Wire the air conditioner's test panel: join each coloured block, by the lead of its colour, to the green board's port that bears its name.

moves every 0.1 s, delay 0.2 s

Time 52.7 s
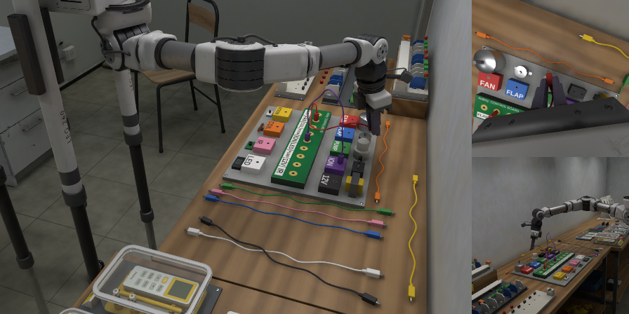C533 R590646502521598506526500404011e503581450

R499500521493474510500
R498500521492474509500
R498500521491474509500
R499499521490474508500
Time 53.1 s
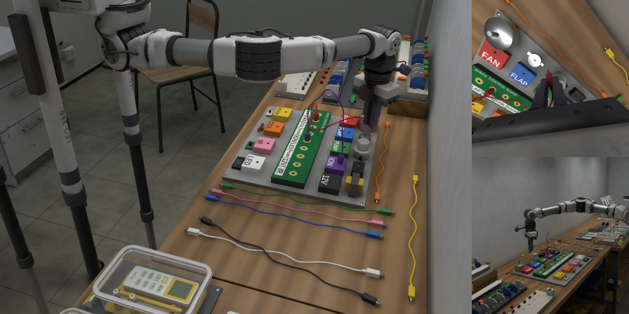C533 R590647511502600502561500421011e512582463

R499499520489474507500
R499500520489474505500
R499500521488474504500
R499500521488474504500
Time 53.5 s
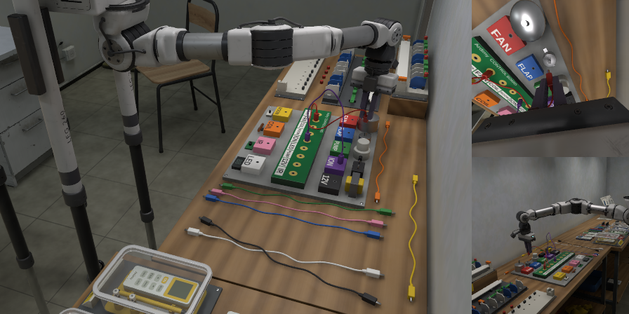C533 R589646520492599486587500450011e519581479

R499499520488474503500
R500499520488474501500
R499500521487474500500
R499500521487474499500
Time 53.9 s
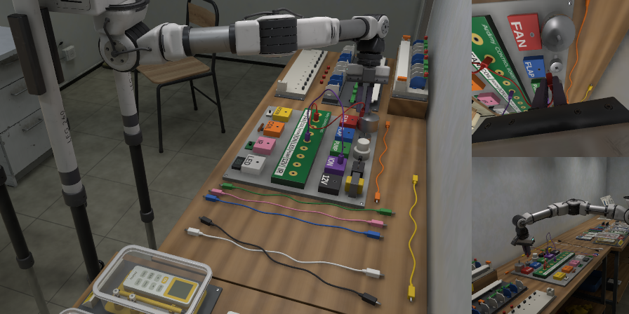C533 R589646529495594466599500487011e522580493

R499500521488474498500
R500499521489474496500
R500500520490475495500
R499500516492481496500
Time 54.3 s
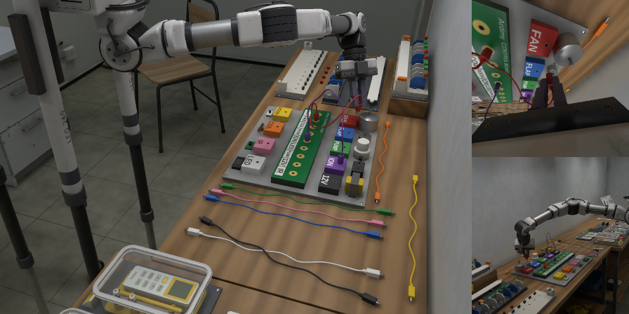C533 R589646538513586451597500526011e522577501

R499500511495487498500
R500500505497494499500
hold
hold
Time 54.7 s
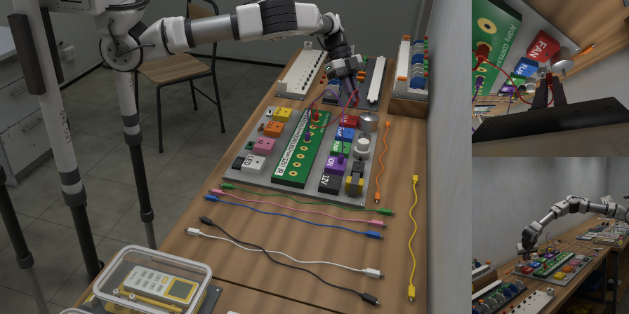C533 R588646545533578447585500553011e522574504

hold
R500510501
R500519502
R500521502
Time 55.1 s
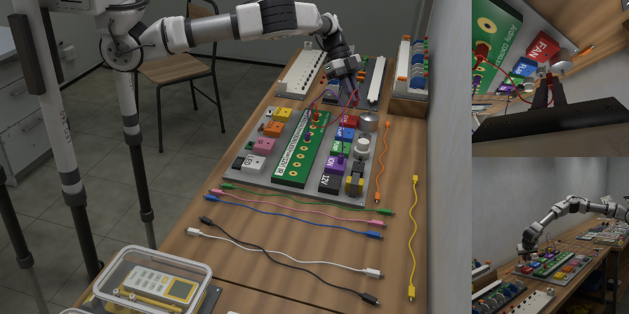C533 R588646546534578447584500554011e522574504

R500516500500499500500
R500511500
R500507500
R500506500
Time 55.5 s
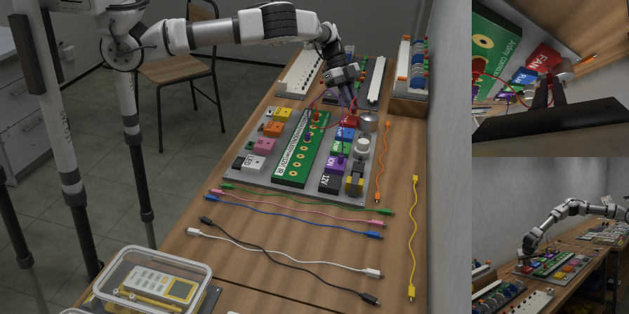C533 R589654546534578447584500554011e523578506

R500506500
R500507500
R500510500
R500512500
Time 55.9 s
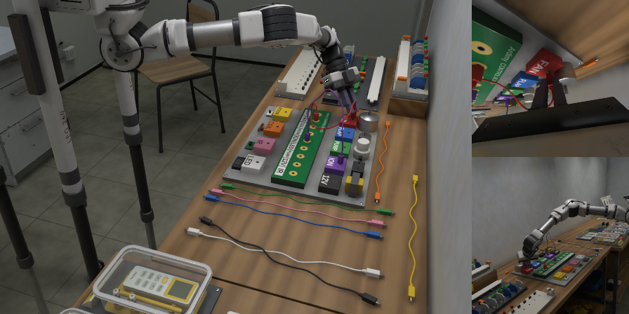C533 R589656546534577447584500554011e523580506

R500513500
hold
hold
R500505500
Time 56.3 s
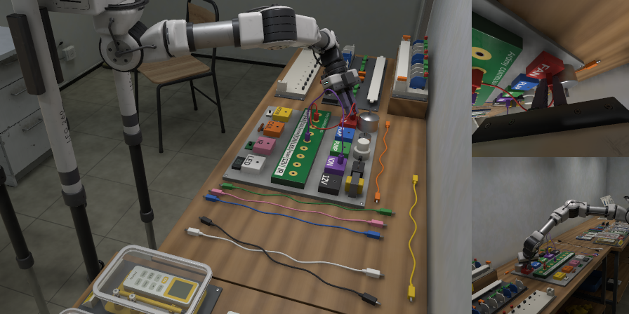C533 R588658546535577446584500554011e523581507

R500500500
R500499500
hold
hold
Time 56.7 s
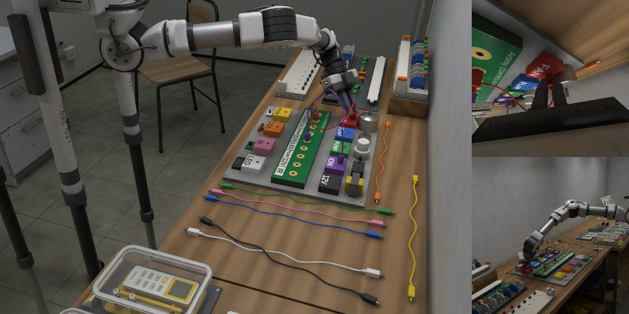C533 R588658546535577447584500554011e523581506

R500499500500500500511
hold
hold
hold
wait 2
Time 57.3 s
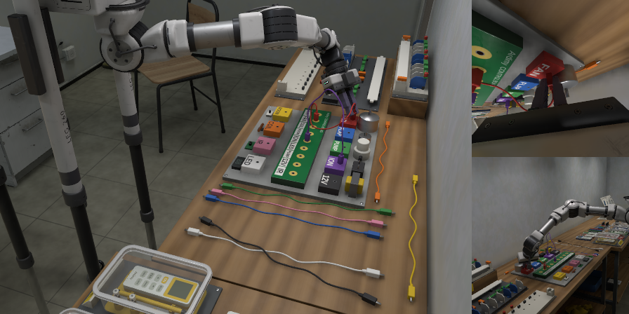C533 R588658546534578447584500554016e523580506

R497495504
R492485511
R488475517501501500500
R486468518503503502500
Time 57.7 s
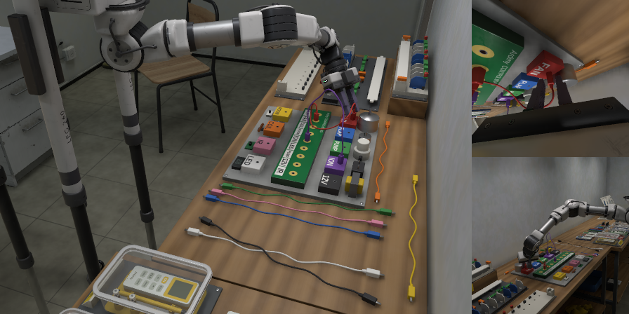C533 R588656547534578447584500554022e523580506

R491473505508506505500
R501487483514511508500
R509499465518515510540
R511502460520516509540
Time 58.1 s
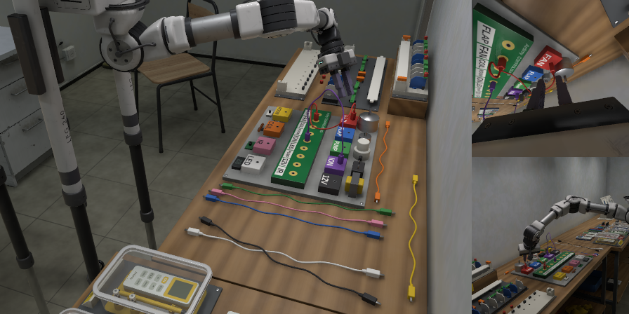C533 R583645552530581450586500551022e522574506

R510501461521515508540
R510500462521515507540
R511501462521515506536
R511501462522515504500
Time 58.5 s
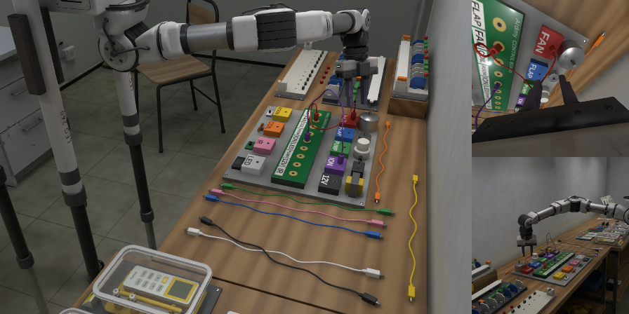C533 R587645534507597475596500528041e520576488

R511500462522515503500
R511500462522515502500
R511501463522515501500
R511501463522515500500
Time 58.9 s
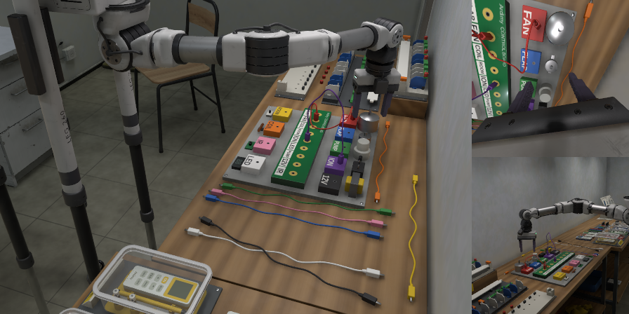C533 R592645520500600503600500508070e515582470

R511500463522515498500
R511500462522515497500
R512500462522515496500
R512500462522515495500
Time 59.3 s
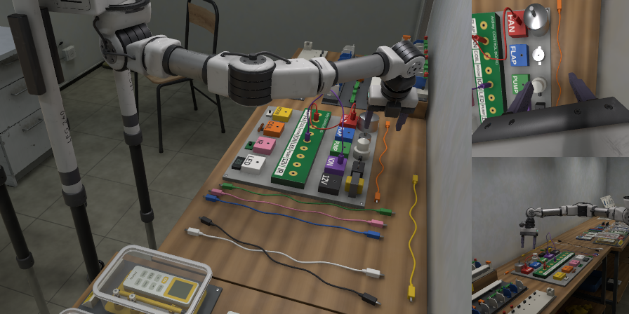C533 R597645501507592539599500483070e507591455

R512500462521515493500
R512500462521515492500
R511506465519514492500
R509517470516512492500
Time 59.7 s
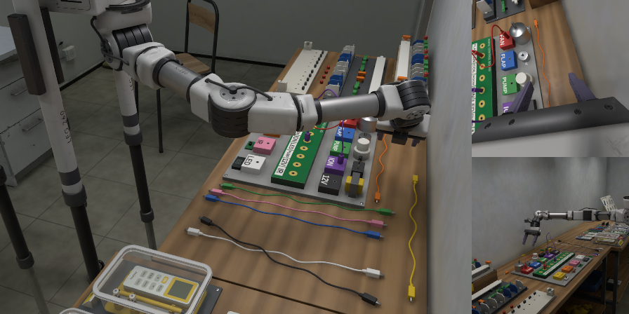C533 R602645485525574562592501462070e498603445

R506525480510508494500
R503526491504504497500
R501518498501501499500
R500509501
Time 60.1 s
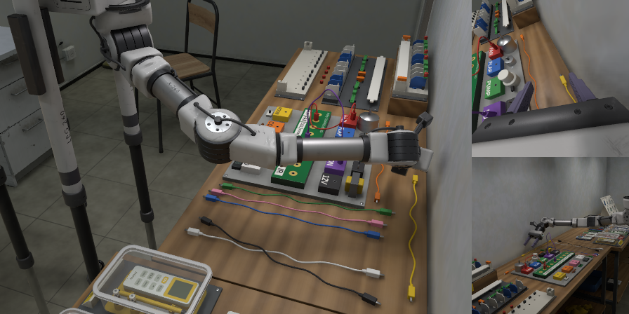C533 R605651474541558570586501449070e491616442

hold
hold
hold
R502503503
R504508507
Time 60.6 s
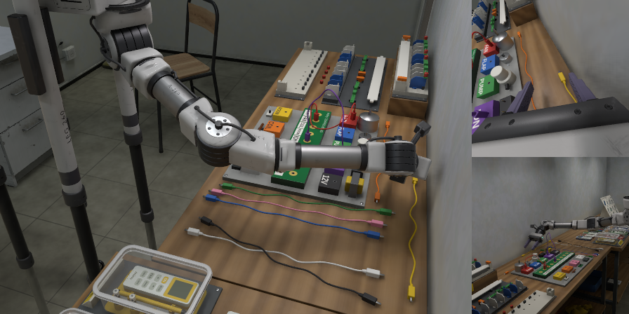C533 R605656473542557571585501448070e491619443

R507512512
R509515515
R508519512
R504521508499500499500
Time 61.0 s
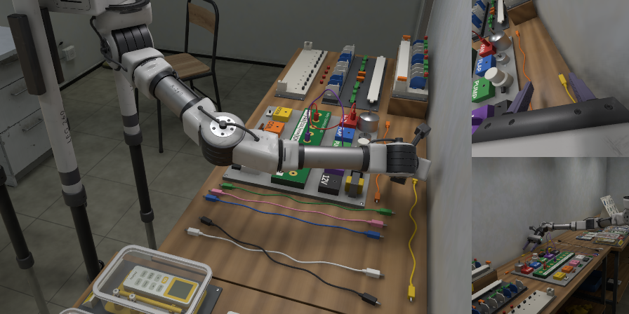C533 R607659477542557571586501448070e492620445

R502517503
R501512501
R500506500
hold
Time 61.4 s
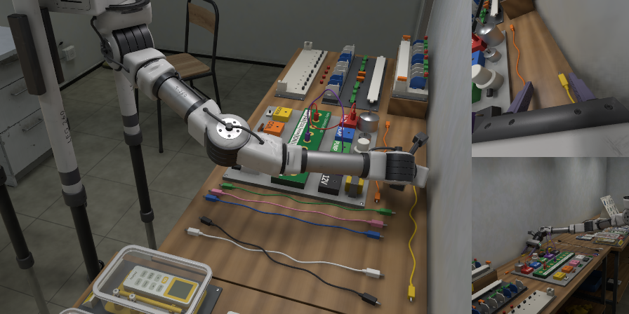C533 R609667480543557570585500448070e495623449

hold
R500501499500499500460
R500501499500499500460
R500501500500500500460
R500501500500500500460
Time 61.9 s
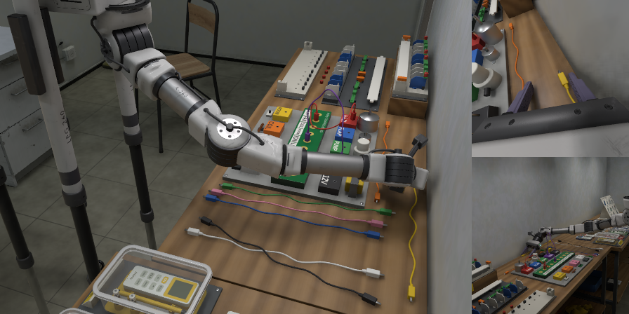C533 R609668480543557570585500448070e495623450

R500501500500500500466
hold
hold
hold
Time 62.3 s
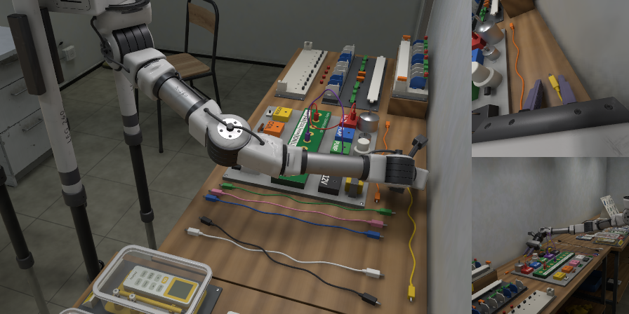C533 R609668479542556571586500449024e495623450

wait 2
R501500500
R500499499
R500500498
R500500497
hold
R500501499
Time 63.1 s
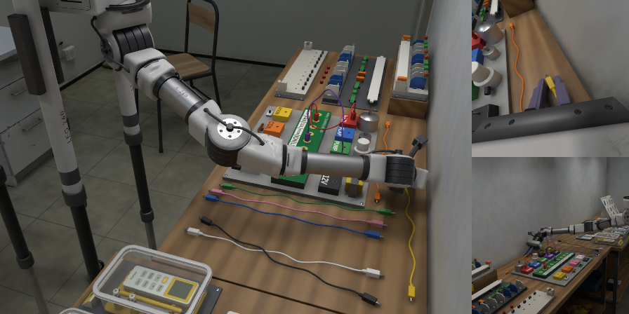C533 R609668479542557571586500449018e495623450

R500501500500500500481
hold
hold
hold
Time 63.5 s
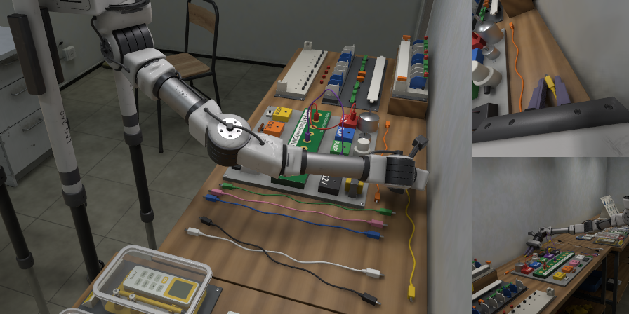C533 R609668479543556571586500449018e495623450

hold
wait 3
R500488500
R500473500
R500458501499501501500
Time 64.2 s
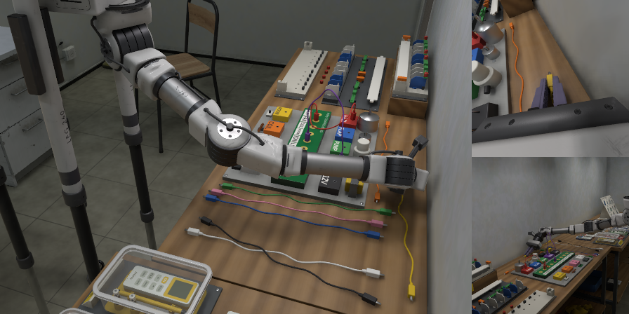C533 R609668479543556571586500449011e495623450

R500451504498501501500
R501449509497502502500
R502451516495504503500
R503457524493507505500
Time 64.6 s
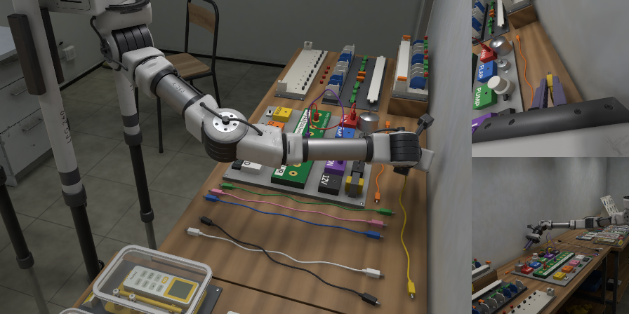C533 R609652479543558569585500448011e494616445

R503464531490508506500
R504477538488510508500
R505489542487512510500
R504497544487512511500
